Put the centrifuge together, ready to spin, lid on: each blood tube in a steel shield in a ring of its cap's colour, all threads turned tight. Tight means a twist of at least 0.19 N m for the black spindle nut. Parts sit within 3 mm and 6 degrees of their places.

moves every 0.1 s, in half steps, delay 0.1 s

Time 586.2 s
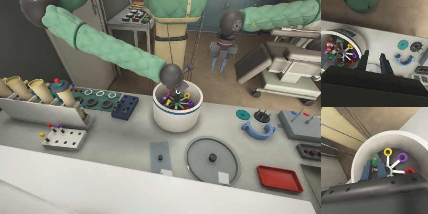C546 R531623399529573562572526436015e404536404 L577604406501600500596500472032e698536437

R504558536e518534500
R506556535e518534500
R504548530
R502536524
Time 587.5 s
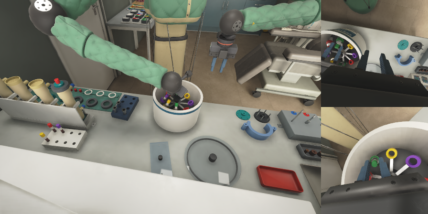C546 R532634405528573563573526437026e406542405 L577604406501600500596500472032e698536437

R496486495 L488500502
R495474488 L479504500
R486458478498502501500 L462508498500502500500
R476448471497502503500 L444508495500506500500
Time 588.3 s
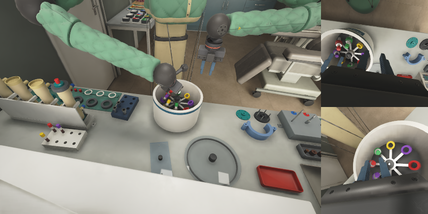C546 R519621396527576558571525434026e394530409 L559607404500600501594500467032e680544422

R389486465489504509500 L407516492500510500500
R387492462489504509500 L407514489500510500500
R390500459488504510500e454472536 L410512489498512501500
R389504458486506512500e459472535 L409510491498512501500
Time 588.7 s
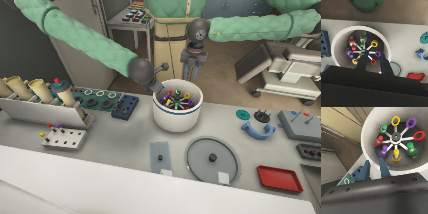C546 R499619390525581552567524430026e383525417 L542611402501600501592500461032e667547414

R394510458488504510500 L411510491500512500500
R394512458488504510500 L410510489500512500500
R394516458486506512500 L411514491498512501500e409512467
R393518457485506510500 L411516491498510501500e409510469
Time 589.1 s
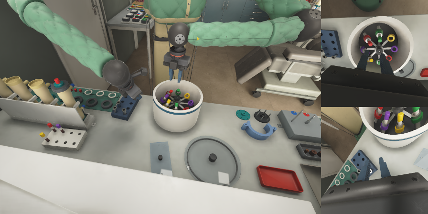C546 R474622379520588543563522425026e372519428 L520614399501600501588500452032e643552403

R393520457485506510500 L411518491498512501500
R394520458485506510500 L414522491500512500500
R393520459485506510500e482494523 L414524491500512500500
R393520462485506510500 L414528491498510501500
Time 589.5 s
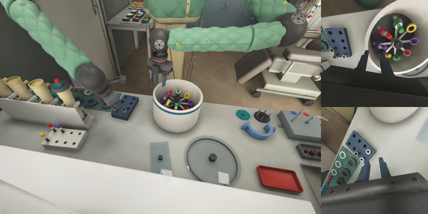C546 R454626371517593534558519421026e366518435 L504618397501600500584499446032e629554399

R395520463485506510500 L417532491498510501500
R391520464485508510500 L419538490498512501500e410518495
R389520465485506510500 L419540490498512501500e409516498
R389518468485506510500 L423544489498510501500e410518502
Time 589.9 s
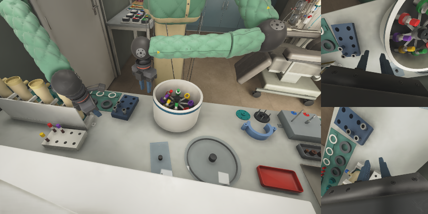C546 R431631363512596524553514417026e361516442 L486625394501600500580499440032e611557398

R391518469485506510500 L427548491500510500500e414522507
R389516470485506507500 L429552490500510500500e412524511
R386516473485506507500 L430554491498510501500e414526515
R387514475485506507500 L433554491498508501500e416526518
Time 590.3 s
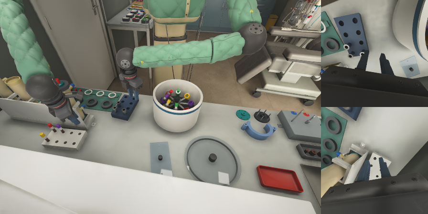C546 R408635356507599514549508413026e358516448 L470635392501600501575499434032e595561398

R387512477488506507500 L445550494498506501500e426524518
R387512477488506507500 L456548495500506503500e437522519
R396510482490504506500 L475534495
R407510489491504505500 L487520497
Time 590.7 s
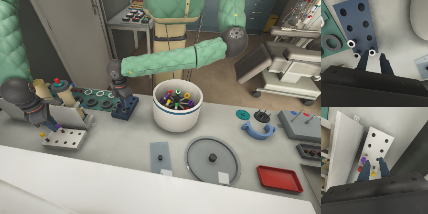C546 R384639350503600505545503411026e355516453 L458647390501600500572500430032e581565402

R436512496 L497508503
R462512498497502503500
R486504499497500503500
hold
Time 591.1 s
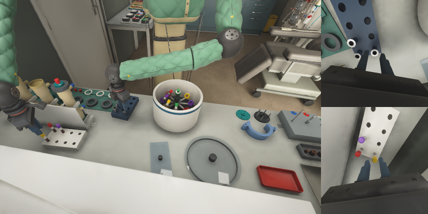C546 R369642349501600501543500410026e354517455 L456650390500600500571500430032e579567403

R503496503
hold
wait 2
R504496502
R507494502 L504496502
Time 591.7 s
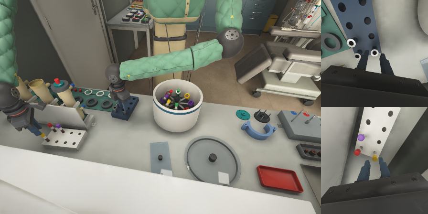C546 R368643348500600500543500410026e354518455 L456650389500600500571500430032e579567403

hold
hold
hold
L500506503
L498514501
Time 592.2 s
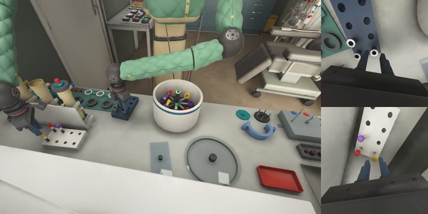C546 R369643348500600500543500410026e354518455 L456650389500600500571500430032e579567403

L500520500
R503496503 L501516502
L503510503
L503504503
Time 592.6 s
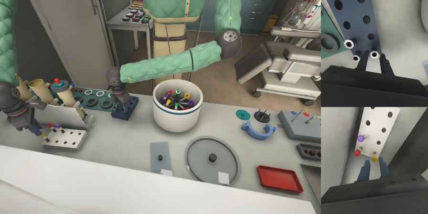C546 R369643348500600500543500410026e354518455 L456654389500600500571500430032e579569404

hold
hold
L501498502500500500468
hold
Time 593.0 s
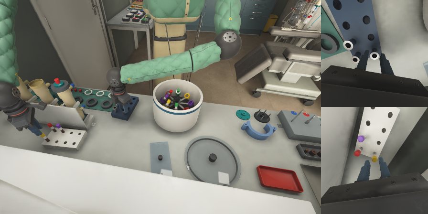C546 R369643348500600500543500410026e354518455 L456655389500600500571500430032e579569404

hold
hold
L503488503
L503476503
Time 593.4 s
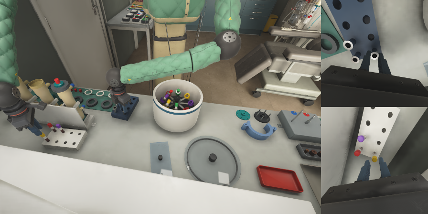C546 R369643348500600500543500410026e354518455 L456655389500600500571500430021e578569404

L501454502
L504432502500500497500e491470484
L518416503502502496500e505460478
L545416507505504493500e522460476
